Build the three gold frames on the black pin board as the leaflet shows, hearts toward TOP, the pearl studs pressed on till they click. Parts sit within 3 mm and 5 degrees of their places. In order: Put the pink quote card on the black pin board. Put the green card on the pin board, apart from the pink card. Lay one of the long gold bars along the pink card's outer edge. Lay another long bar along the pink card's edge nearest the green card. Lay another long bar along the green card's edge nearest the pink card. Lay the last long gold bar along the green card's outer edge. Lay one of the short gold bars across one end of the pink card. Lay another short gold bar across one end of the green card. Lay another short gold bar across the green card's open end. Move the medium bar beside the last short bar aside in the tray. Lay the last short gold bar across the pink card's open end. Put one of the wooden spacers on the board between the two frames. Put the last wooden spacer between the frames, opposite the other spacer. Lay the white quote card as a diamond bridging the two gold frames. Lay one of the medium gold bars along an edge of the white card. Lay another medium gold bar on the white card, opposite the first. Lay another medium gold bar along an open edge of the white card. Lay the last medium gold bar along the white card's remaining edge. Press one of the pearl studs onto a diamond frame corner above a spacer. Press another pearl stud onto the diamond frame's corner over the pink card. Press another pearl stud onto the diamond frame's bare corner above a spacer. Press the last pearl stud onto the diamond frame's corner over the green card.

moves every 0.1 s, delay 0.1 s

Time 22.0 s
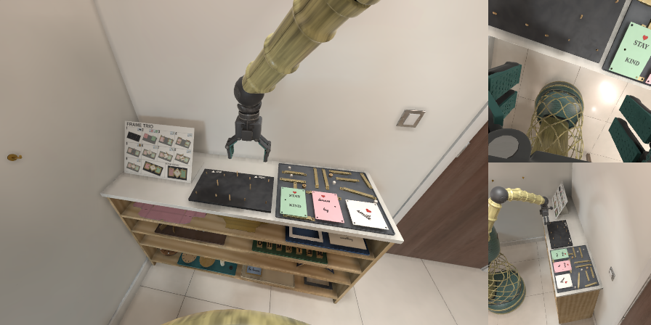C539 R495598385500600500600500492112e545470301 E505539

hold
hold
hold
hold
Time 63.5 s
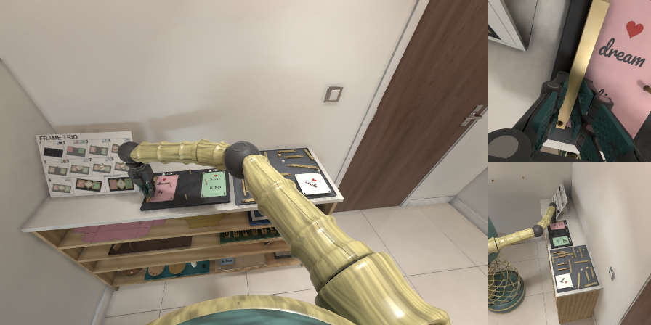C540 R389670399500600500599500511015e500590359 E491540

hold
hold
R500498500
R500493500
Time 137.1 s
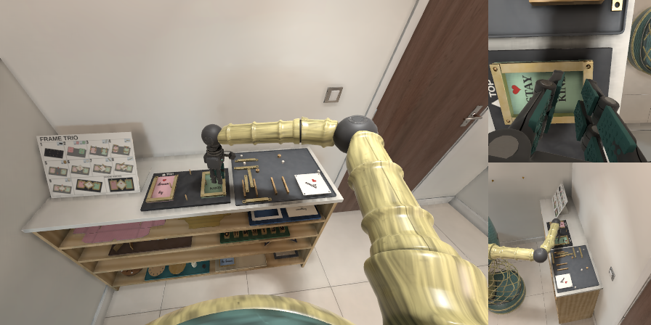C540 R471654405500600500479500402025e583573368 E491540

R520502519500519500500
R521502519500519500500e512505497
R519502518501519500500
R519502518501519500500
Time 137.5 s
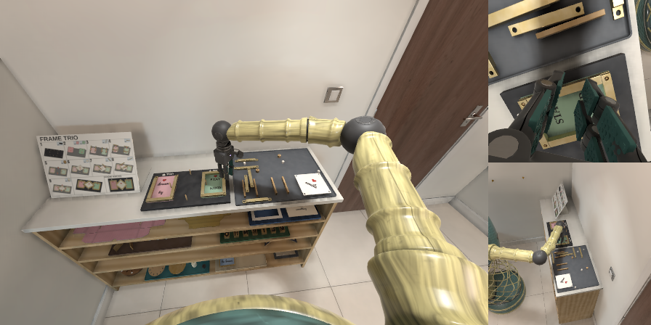C540 R480655413500600499452500412025e589574367 E491540

R520501518500519500500
R520502518500519500500
R519502519500519500500
R519502518500519499500
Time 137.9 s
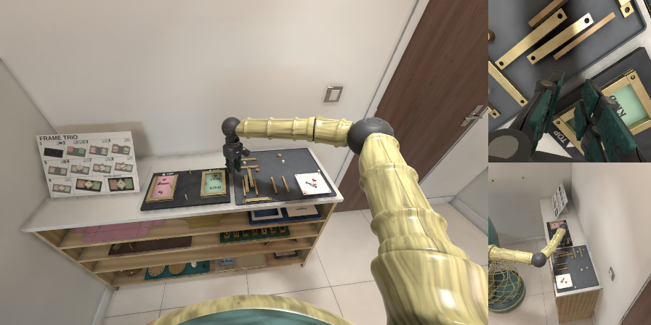C540 R490655422500600500426500433025e593574366 E491540

R520502518500519499500
R519502518501519500500
R519502518501519500500e509504499
R519502518500518500500
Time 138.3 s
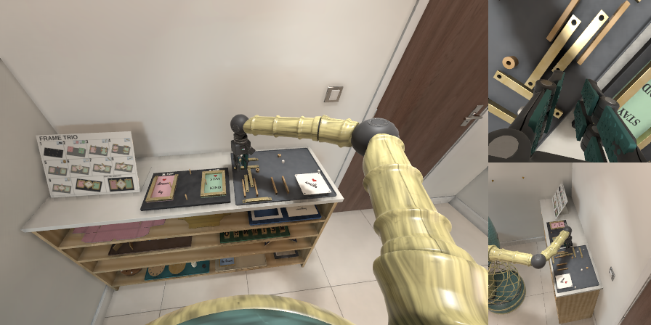C540 R499656430500600500410500457025e596574365 E491540

R518504517500517500500
R516507515500516500500
R512512510500511500500
R507516507501507499500
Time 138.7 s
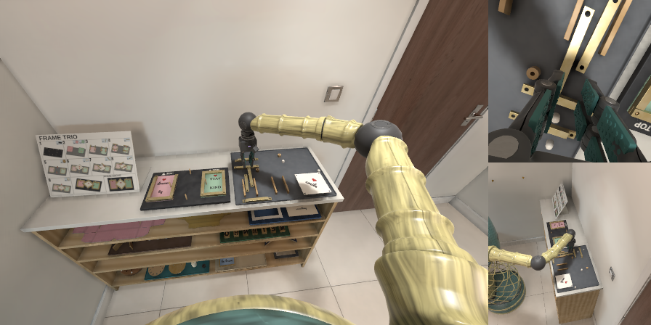C540 R507658437500600499401500483025e598576364 E491540

R503517503
R500515501
R500508500
hold
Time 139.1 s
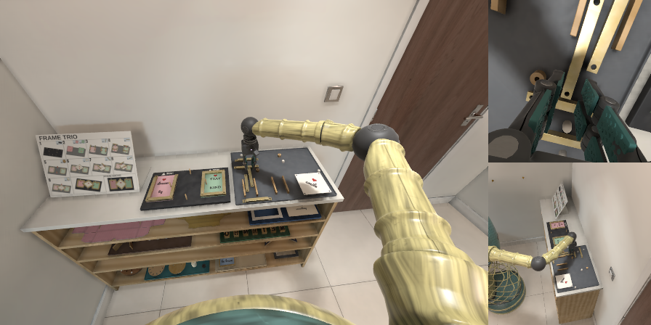C540 R509664439501600500401500489025e598579364 E491540

hold
R499500499
hold
hold
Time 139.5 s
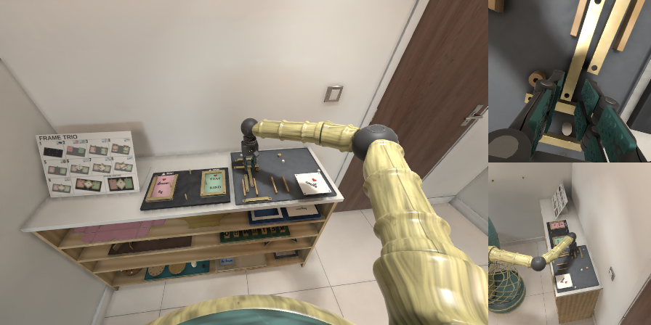C540 R509666439501600500401501489025e598579364 E491540

R500504500
R500509500
R500513500500500501500
R500513500
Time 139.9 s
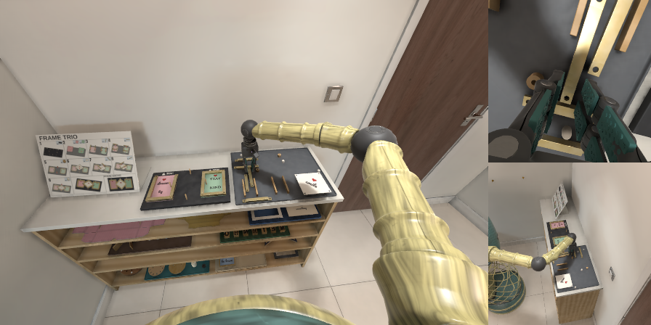C540 R509668439500600500401500489025e597580364 E491540

R500511500
R499509500
hold
hold
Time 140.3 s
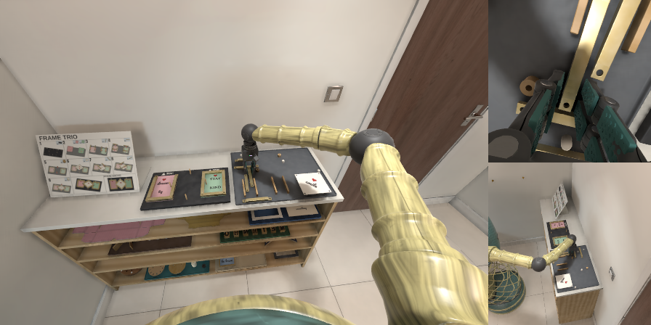C540 R509673439500600500401500489025e597582364 E491540

R500500499500500500475
hold
hold
hold
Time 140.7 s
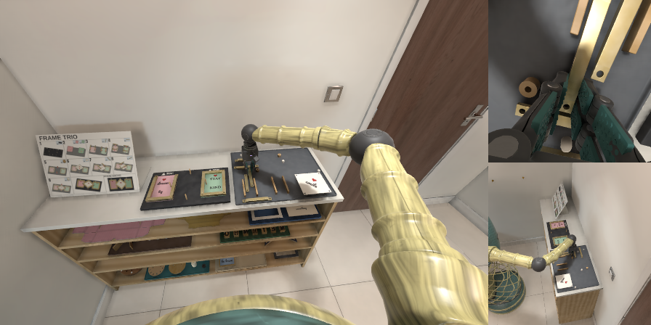C540 R509673439500600500401500489015e597583364 E491540

hold
hold
R500493500
R500487500
R501483499e504496499
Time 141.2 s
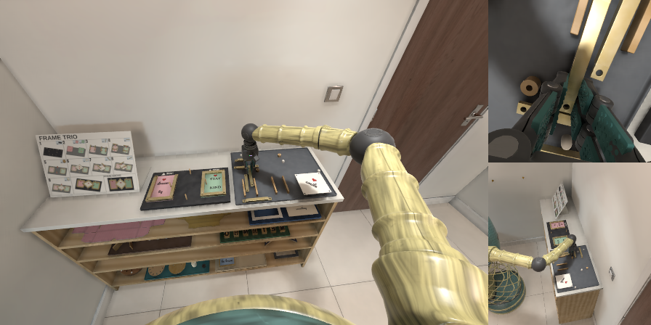C540 R509671439500600500401500489015e597582364 E491540

R505484496
R513490490
R521496484
R526499479
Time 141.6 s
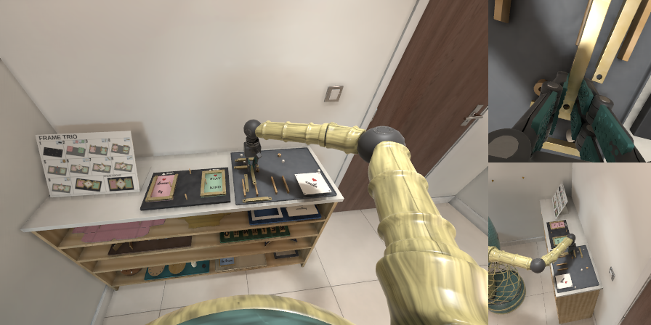C540 R513666436500600500401500489015e602579363 E491540

R527500478
R521504483
R513507490
R506510496
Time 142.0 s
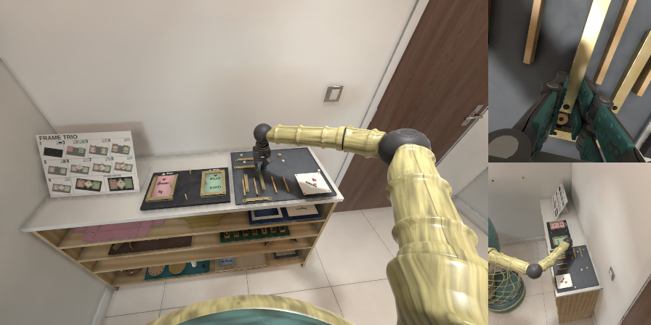C540 R523667428499600500401499489015e614578357 E491540

R502512498
R500512499
R500510500
hold
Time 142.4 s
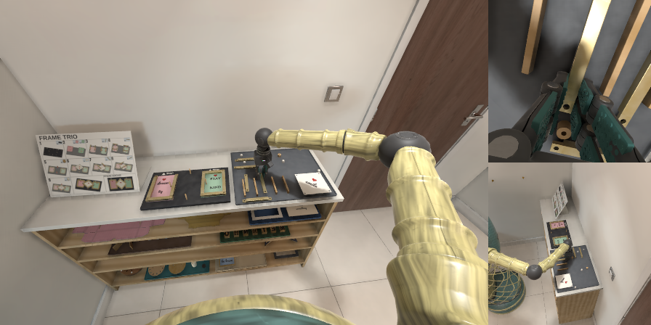C540 R525672427500600500401500489015e615580357 E491540

R499501500
hold
hold
R499499500
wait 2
R500499500
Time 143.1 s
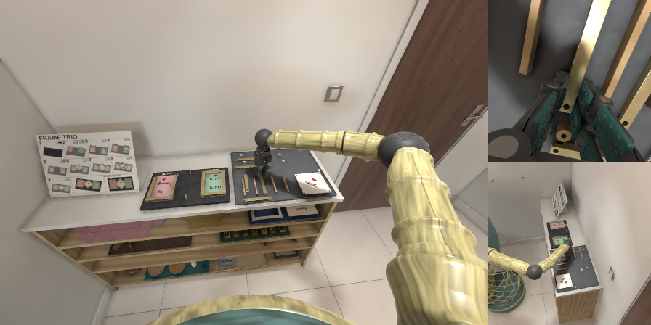C540 R525673428500600500401500489015e615581357 E491540

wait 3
R499500500500500500510
hold
R500499499
R500499499
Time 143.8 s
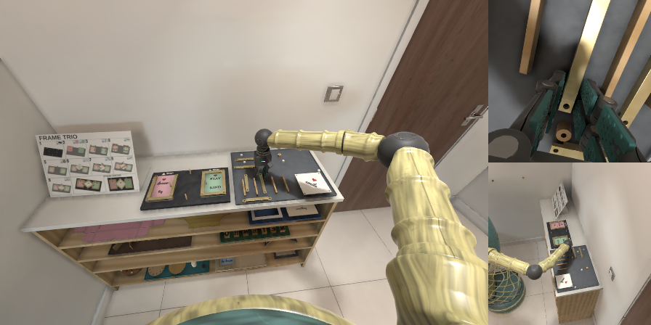C540 R524673428500600500401500489023e615581357 E491540

R500496500
R499491500
R498487500
R495488500
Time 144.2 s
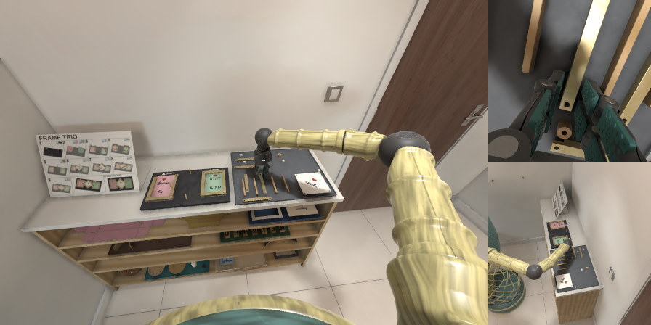C540 R524671428500600500401500489025e615580357 E491540

R487492500500501499500
R475495501e483501508
R466495501500502500500
R464496501
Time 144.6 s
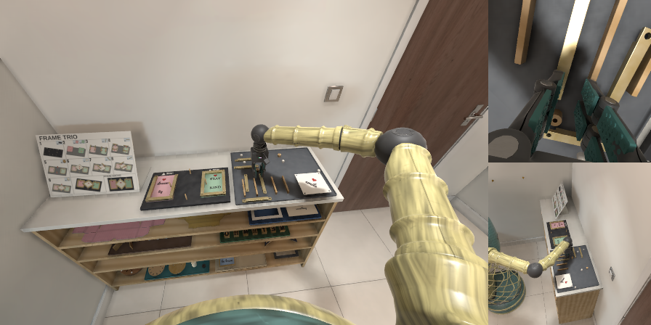C540 R520667428500600500401500490025e611578359 E491540

R469496501500502500500
R477496500
R487498500
R494499500
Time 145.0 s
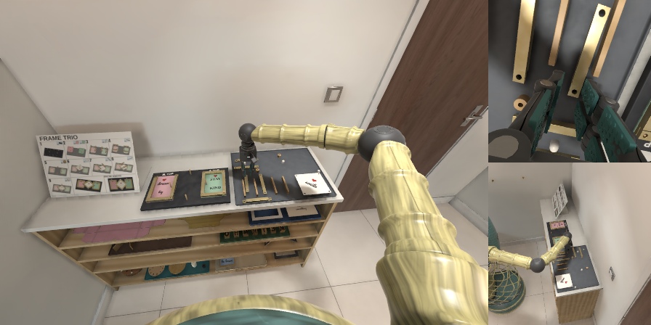C540 R506666429500600500400500493025e601579363 E491540

hold
R499500500
hold
hold
R501500499
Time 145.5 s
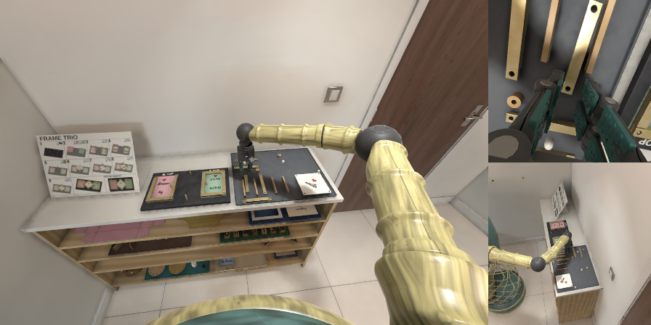C540 R504666429500600500400500493025e600579364 E491540

hold
hold
R500500500
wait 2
R500504499
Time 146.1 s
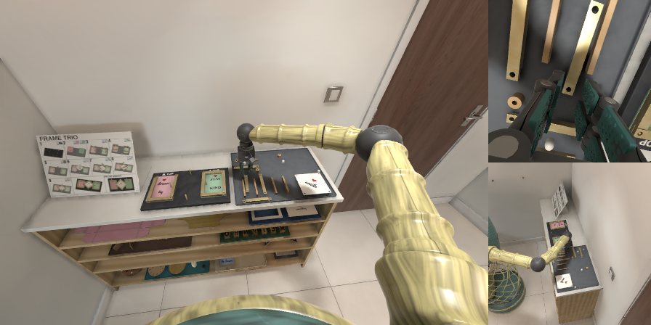C540 R504666429500600500400500492025e600579363 E491540

R499509500
R499513500500501500500
R499513500
R499512500
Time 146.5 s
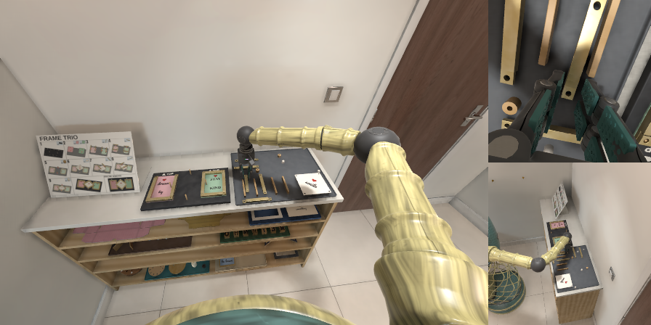C540 R504671429500600500400500493025e600581364 E491540

R499509500
hold
R500501500
R500500500501500500475
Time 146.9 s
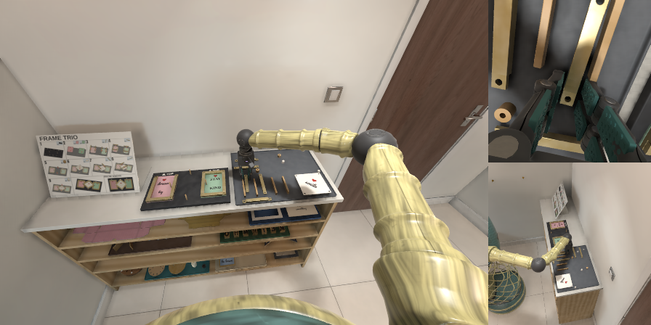C540 R504674429500600500400500493025e599582364 E491540

hold
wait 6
R499499499
hold
hold
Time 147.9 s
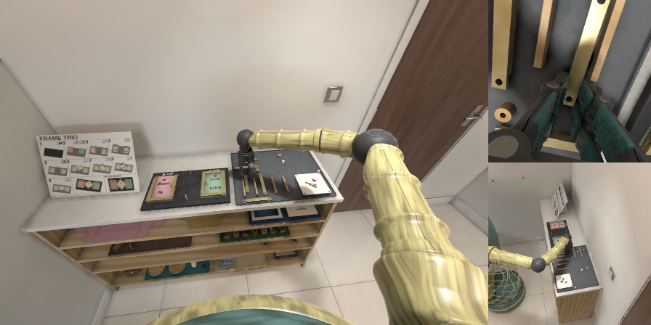C540 R504674429500600501400500493015e599582364 E491540

R499500500
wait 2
R500498501
R500496503
R501497509e497503501
